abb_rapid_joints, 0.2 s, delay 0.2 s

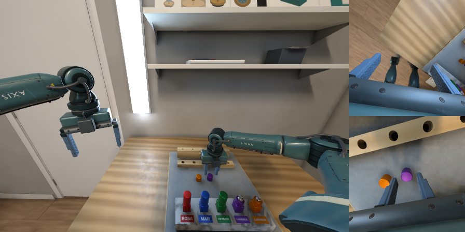R joints 75 72 -89 104 -98 79 -122, 420 -374 60, 0 -1 -100, -42 -91 0, 42. L joints 110 19 -91 79 -72 99 -119, 492 62 305, 0 0 -100, 0 -100 0, 110. Torso joints 432. Base. Camera 114 -38 545, 84 -37 -40, -41 -91 0
T_ROB_R: MoveAbsJ [75.5,71.6,-88.8,104.2,-98.0,79.1,-121.7], vmax, fine, tool0;
T_ROB_R: g_MoveTo 41.7;
T_ROB_L: MoveAbsJ [110.2,19.0,-91.2,78.7,-72.2,98.9,-119.1], vmax, fine, tool0;
T_ROB_L: g_MoveTo 110.0;
Set_torso [432.1];
Set_base [0.0,0.0,0.0];

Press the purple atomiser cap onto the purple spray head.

T_ROB_R: MoveAbsJ [73.6,70.7,-89.6,103.0,-99.2,76.7,-121.6], vmax, fine, tool0;
Set_base [-0.2,0.0,0.0];
